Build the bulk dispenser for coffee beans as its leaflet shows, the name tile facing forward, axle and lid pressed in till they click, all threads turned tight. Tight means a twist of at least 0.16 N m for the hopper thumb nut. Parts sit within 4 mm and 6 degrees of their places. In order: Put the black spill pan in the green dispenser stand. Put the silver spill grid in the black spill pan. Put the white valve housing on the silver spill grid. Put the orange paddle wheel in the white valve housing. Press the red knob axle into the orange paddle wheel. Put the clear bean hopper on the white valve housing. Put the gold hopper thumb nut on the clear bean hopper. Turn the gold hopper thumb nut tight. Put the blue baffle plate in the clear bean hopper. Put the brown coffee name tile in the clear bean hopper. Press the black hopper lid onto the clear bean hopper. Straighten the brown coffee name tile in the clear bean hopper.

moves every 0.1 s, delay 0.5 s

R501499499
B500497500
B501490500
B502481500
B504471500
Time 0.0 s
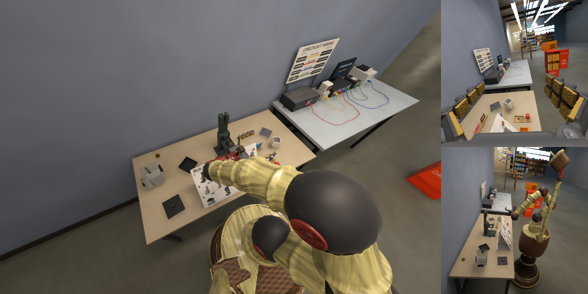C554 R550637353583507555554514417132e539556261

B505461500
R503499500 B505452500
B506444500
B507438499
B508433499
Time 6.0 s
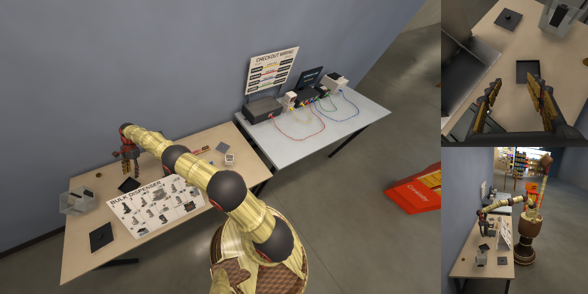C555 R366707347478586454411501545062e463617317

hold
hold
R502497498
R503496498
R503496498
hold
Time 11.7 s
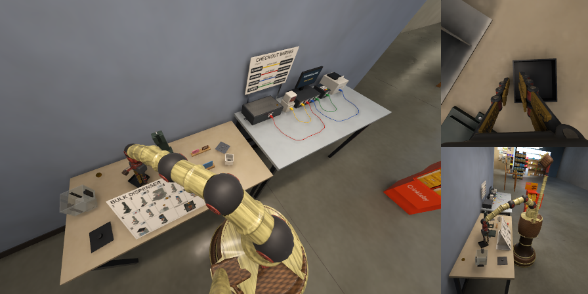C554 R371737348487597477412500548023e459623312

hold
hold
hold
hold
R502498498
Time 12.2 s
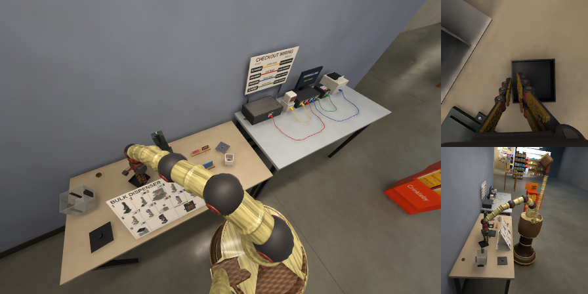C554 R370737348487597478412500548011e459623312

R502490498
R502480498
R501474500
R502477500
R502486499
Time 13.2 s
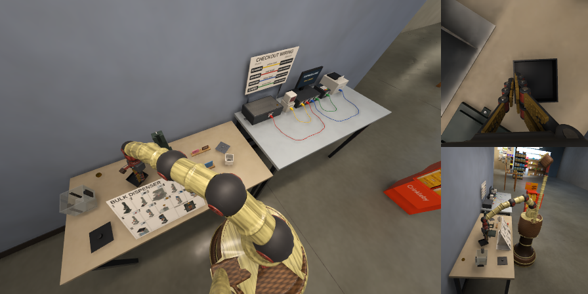C554 R371729347488597478412500548002e460617311

R483487474501522500500
R477496466501529500500
R476507465500531500500
R478511470500528501500
R486514479500521501500
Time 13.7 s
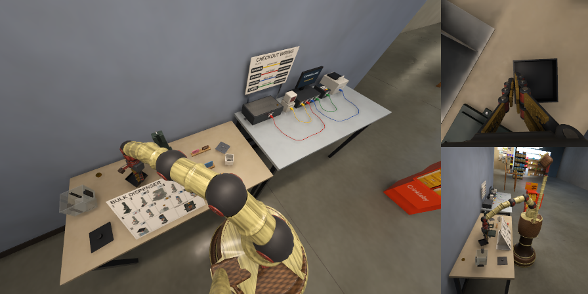C555 R370727345487597478415501553002e460616310

R493513488500514501500
R499508495
hold
R501497499
hold
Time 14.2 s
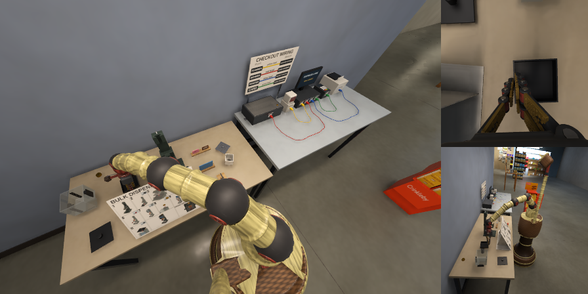C554 R359729331479597487449500586002e457611301

R501498499501500500500
R501500499
R501502499
R502503500
R502503500
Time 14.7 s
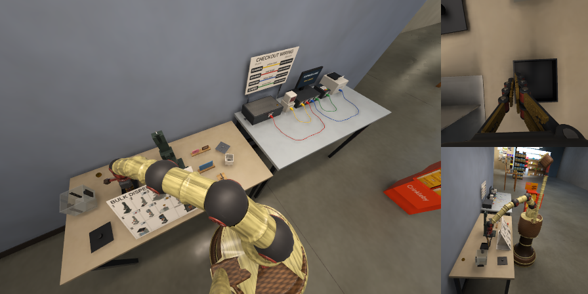C554 R357733329477597488456500590002e456612298

R501503500
R501503499
R501503499
R502503499
R502503499
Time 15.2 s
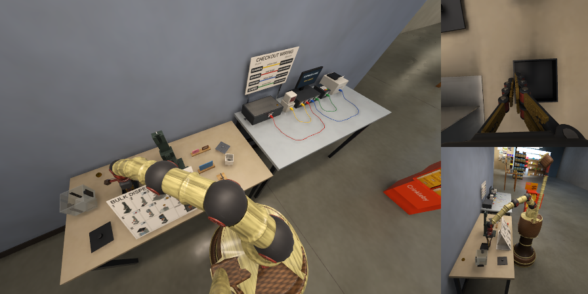C554 R357734329477597489456500590002e456613298

R502503499
R502497499
hold
hold
hold
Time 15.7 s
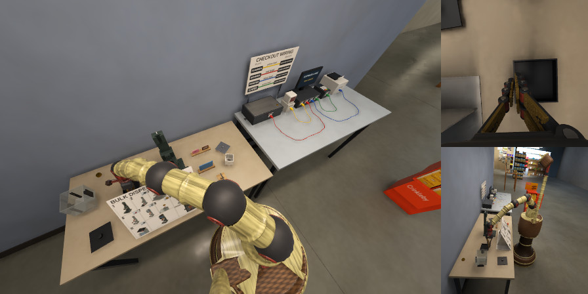C554 R357737329477597489456499590002e455615299

hold
hold
R501498500500501500510
R501498500500501500509
hold
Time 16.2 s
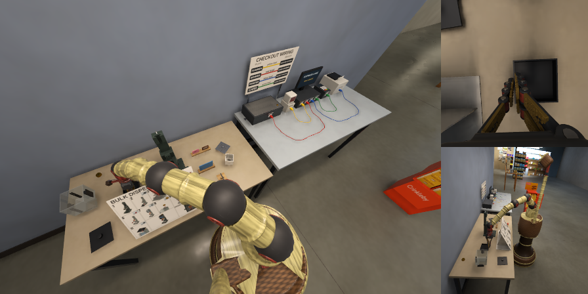C554 R357737329477597489456500590002e455615299

R502498499
hold
hold
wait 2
R502496499
R504487500
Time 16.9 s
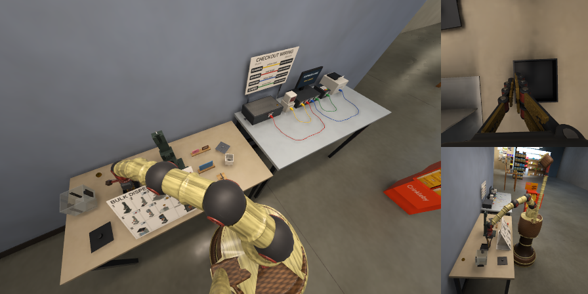C554 R357737329477597489457500590005e455615299

R507476502
R508467503
R509466503
R508467503
R509469503499499502540
R510474504496499508540
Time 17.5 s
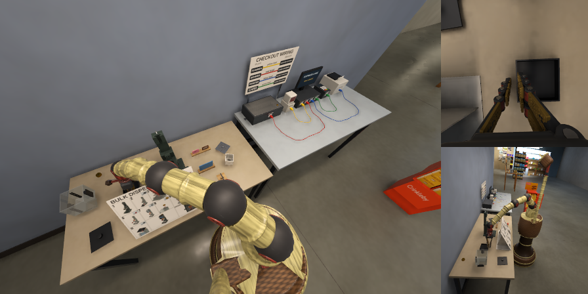C554 R358736329477597489457500590015e456613298

R513480505492500515540
R516487506489500521540
R517492508488500523540
R516497508488500523540
R512500507490500520538
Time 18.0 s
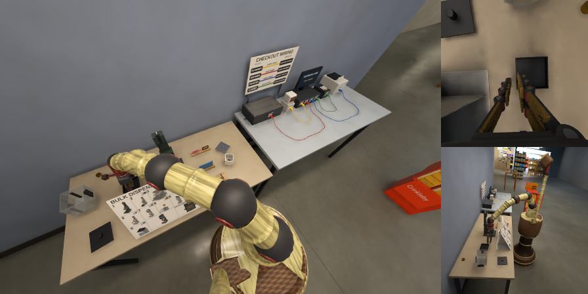C554 R361720331476596489456499590015e461601298

R509503504492500515500
R505503502495500511500
Re503518505
hold
hold
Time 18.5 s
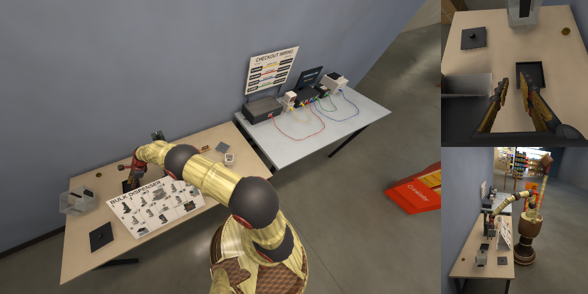C554 R368714334446580474456500590032e476598304

hold
hold
hold
R496505497500500500462
R491511495
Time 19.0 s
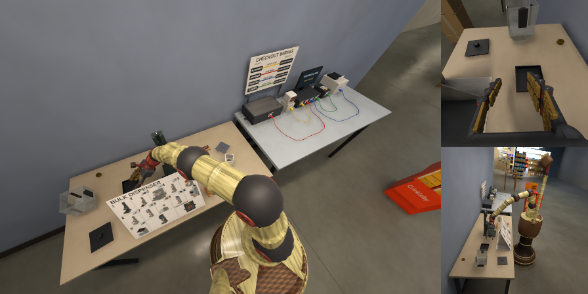C555 R370716335434568468456500590062e481604306

R487516493
R486515494
R487515494
R488514494
R489515494
R490514495
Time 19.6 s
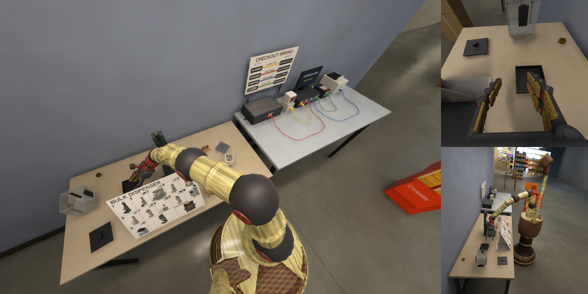C554 R367720334435568468456500590062e479606307

R493513496
R496512497
R498511498500501501500
R500510499
R502506499
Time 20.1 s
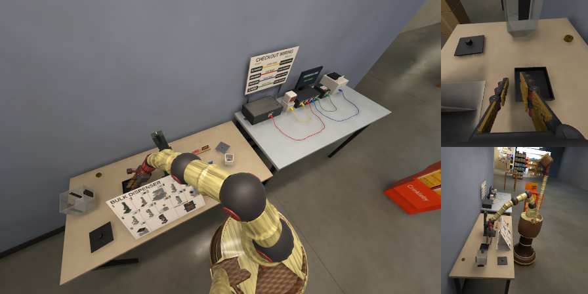C554 R360729332435568468456500590024e474614307

hold
hold
R501500499500500500476
hold
hold
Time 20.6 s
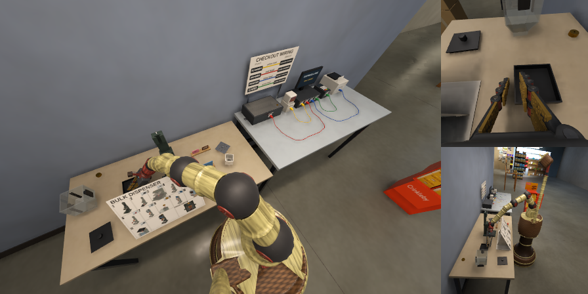C554 R358735331434568468456500590024e471621307

hold
R502499499
hold
hold
hold
hold
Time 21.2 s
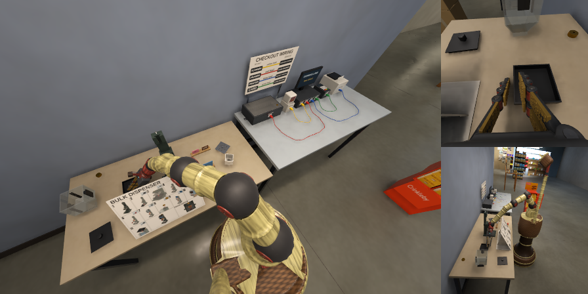C554 R358736331434568468456500590018e471621307

hold
R501493499e499502500
R501483499e501497498
R501476500
R501475500
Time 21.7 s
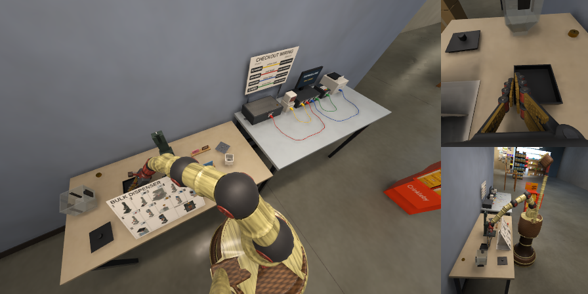C554 R358736331434568468456500590002e471621307

R502482499
hold
hold
hold
hold
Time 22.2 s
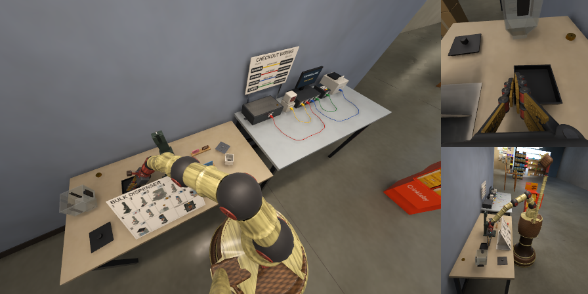C554 R358731331434568468457500590001e473618306

R502483499
R502467500
R504448501
R507439501
R510432502
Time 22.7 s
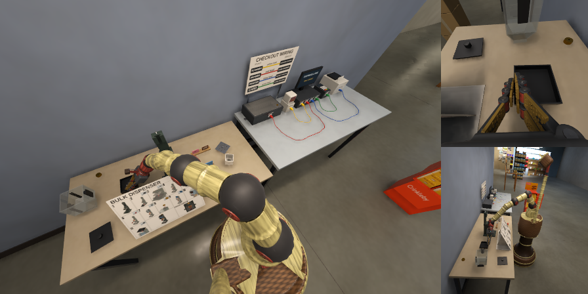C554 R358727331434568468456500590001e473616306

R513430504
R518430505e519463495
R522432506e523466494
R528435507
R533437510500499500500
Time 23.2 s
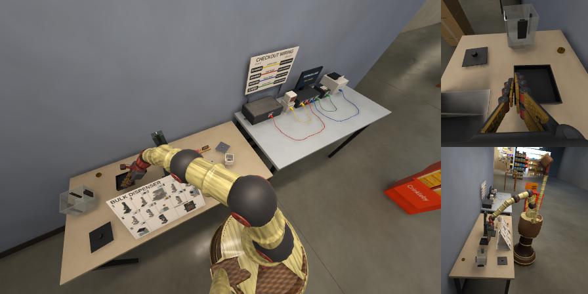C554 R360710331433568469457500590001e477603304

R540442512
R545446513
R548454513
R548463513
R544474513500498499500
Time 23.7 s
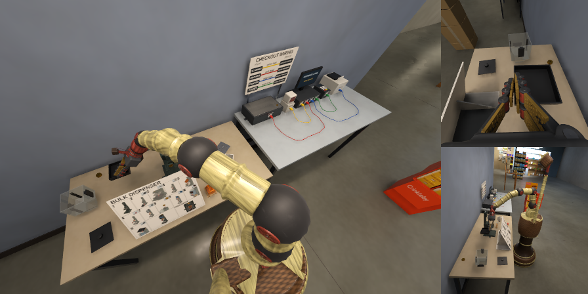C554 R369677334433568469457499590001e490582299

R540482512
R539489512e517496501
R540493511e517497500
R542497511e516498501
R541499512e514498503
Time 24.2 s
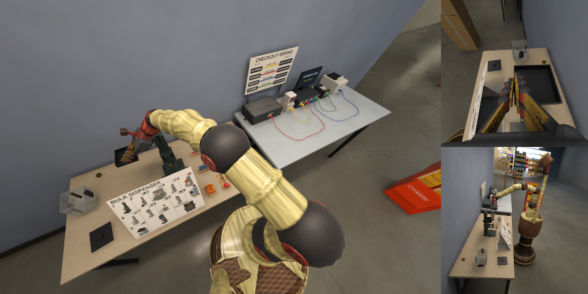C554 R390653340433567469457499590001e506566294

R542506512e512501505
R542512512
R543519513
R544526513
R543535512
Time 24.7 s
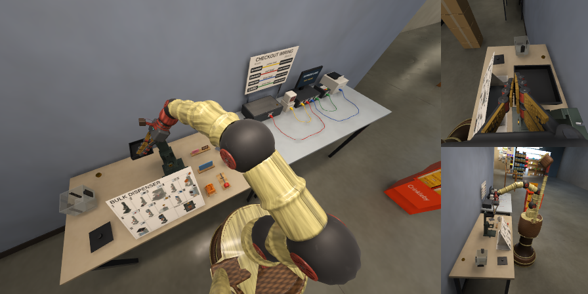C554 R410647346434568468456499590001e516561292

R541542512
R536547510
R530548509501500500500
R522546506
R516540504
